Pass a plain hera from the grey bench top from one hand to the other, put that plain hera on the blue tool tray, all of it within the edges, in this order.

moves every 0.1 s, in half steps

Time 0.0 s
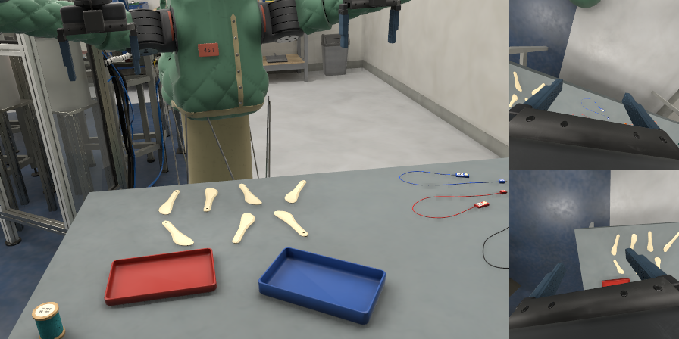C523 R423542473500600500597500526110e318506541 L561543528500600500597500526110e640505625

R499498503 L499498503500500500460
L488504493500500500460
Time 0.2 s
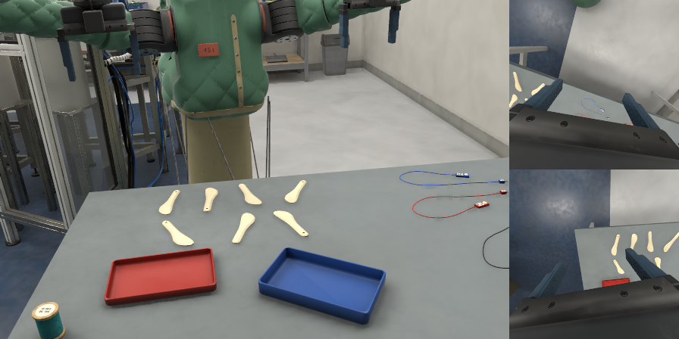C523 R423542473500600500597500526110e318506541 L561543528500600500597500526110e640505625

L467516479500498500460
R501496502 L444530463500498500460
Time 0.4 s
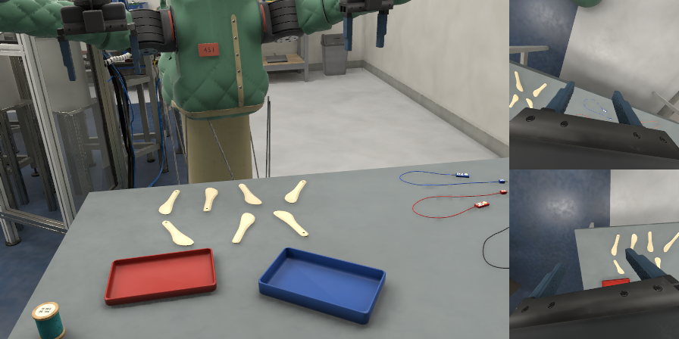C523 R423542473500600500597500526110e318506541 L557545525500600500596500527070e639505622

L426540451500498500468e457498413
L418546442e449498405
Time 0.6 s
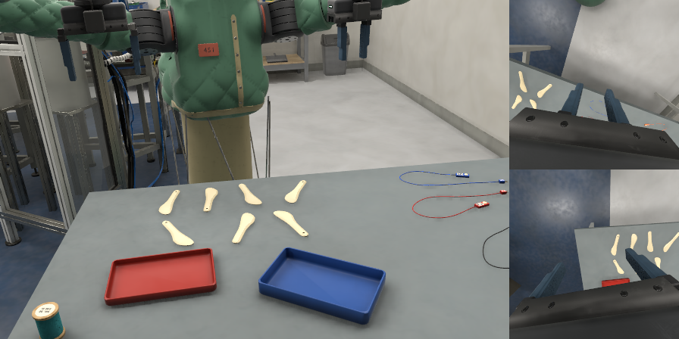C523 R423542472500600500597500526110e318506541 L549550519500600501596500527038e635505614

L416546443498498501500
L416546443498498501500
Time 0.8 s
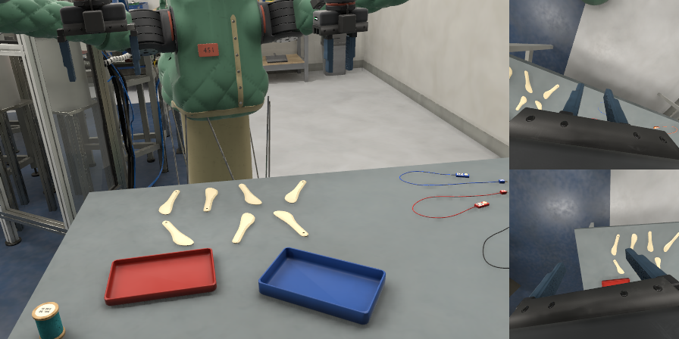C523 R423542472500600500597500526110e318506541 L540555512500600501596500528038e630504605

L417546444498496501500
L417546444e437514409
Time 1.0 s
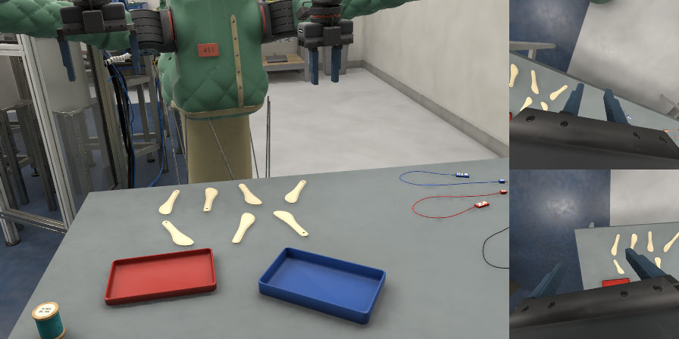C523 R423542473500600500597500526110e318506541 L531560506500600501596500529038e624506596

L419548443e432512413
L419546443497498499500
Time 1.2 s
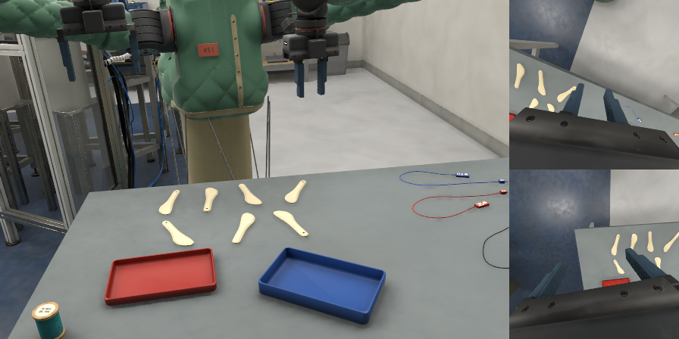C523 R423542473500600500597500526110e318506541 L523565500500600501596500529038e618506588

L416548443
L419546443500496500500
